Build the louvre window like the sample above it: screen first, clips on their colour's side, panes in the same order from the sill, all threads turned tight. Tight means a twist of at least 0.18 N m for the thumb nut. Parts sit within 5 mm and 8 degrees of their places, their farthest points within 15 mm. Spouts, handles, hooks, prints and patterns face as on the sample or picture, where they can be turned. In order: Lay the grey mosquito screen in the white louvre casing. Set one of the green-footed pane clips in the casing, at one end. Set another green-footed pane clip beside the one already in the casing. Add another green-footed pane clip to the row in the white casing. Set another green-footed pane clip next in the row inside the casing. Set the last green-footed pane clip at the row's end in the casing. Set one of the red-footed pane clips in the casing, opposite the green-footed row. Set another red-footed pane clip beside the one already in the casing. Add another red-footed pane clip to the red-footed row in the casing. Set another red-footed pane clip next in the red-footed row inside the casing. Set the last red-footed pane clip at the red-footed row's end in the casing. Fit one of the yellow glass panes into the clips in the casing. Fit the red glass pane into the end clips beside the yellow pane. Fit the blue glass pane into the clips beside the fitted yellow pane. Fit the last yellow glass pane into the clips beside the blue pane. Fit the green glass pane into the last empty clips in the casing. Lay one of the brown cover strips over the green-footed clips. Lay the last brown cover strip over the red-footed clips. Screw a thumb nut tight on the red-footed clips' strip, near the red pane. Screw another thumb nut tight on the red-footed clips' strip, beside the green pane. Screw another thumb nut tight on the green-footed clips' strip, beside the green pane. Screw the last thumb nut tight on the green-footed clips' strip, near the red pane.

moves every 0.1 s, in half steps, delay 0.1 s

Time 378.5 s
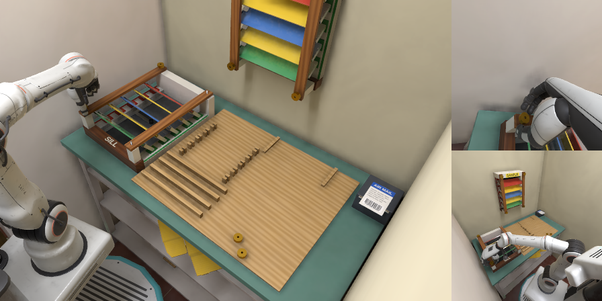C546 R371719520497600507461492592037t521537676i534595678m509596678r486557594l469556584e371635389

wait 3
Rt500505499i499499500m500498500r500500499
Rt500502500r500500501
Rt500502500m500499500r500500501
Rt501508499i500496500m500496499r500500497l501500498
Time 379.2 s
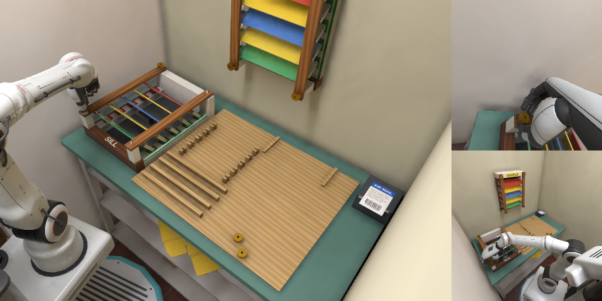C546 R371719520497600507462492592033t521540676i533594678m509594677r486557594l469556584e371635389

Rt500499500i500501500m500501500r500500499l501500500
Rt500505499i500498499m500497499r500500499l501500499
Rt501510498i500495499m500495499r500501497l500501497
R501498498500506503500t501516496i499492499m499491498r500500496l501501496
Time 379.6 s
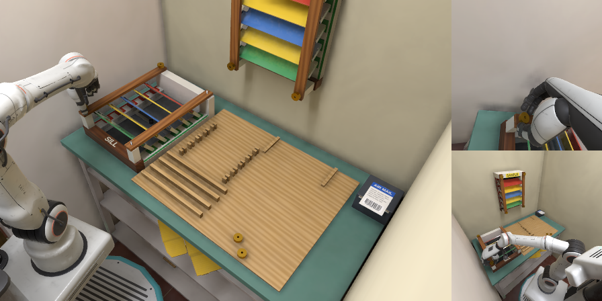C546 R371719520497600507462492592028t522543676i533593677m509592677r486557592l470556583e371635389

R503498500501520506500i499494499r500500496
R502498501502530507500t499494501i501504501m500504501r500500503l500499504
R503496503502532507500m501505502r500500503l500498504
R504496501502530507500t500493501i501505501m501506502r500500503
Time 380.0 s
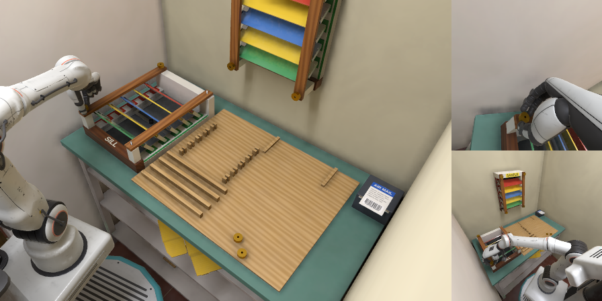C546 R371719520494599508477491597026t521543676i533590677m509590677r486557591l470556582e370635386

R503498500502532510500t500497501i500501501m500502501r500500502l500500501
R503498500501532508500t500500501m500499500
R503498500502530507500t500502500i500499500
R503498500502530507500
